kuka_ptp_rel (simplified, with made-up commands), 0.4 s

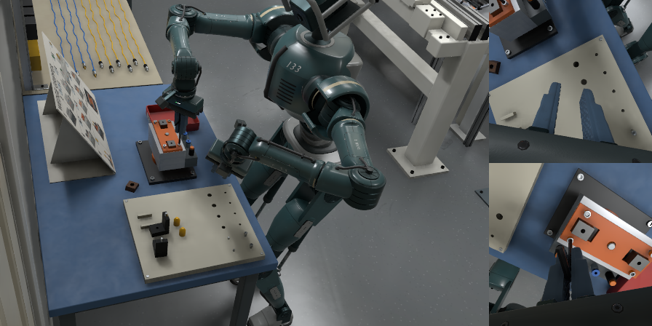R joints 95 12 -88 92 -85 93 -143, 426 18 154, 0 0 -100, 69 -72 0, 5. L joints 103 75 -100 122 115 -69 -87, 369 220 156, 0 -48 -88, -77 56 -31, 24. Torso joints 412. Base. Camera 821 1250 1155, -34 -68 -65, -93 34 13

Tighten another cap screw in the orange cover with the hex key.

R: PTP_REL {A1 -0.18, A2 0.19, A3 -0.67, A4 0.19, A5 -0.04, A6 -1.04, A7 28.83}
R: GRIP(0.0)
L: PTP_REL {A1 -0.01, A2 -0.03, A3 0.00, A4 -0.06, A5 0.03, A6 -0.01, A7 -0.04}
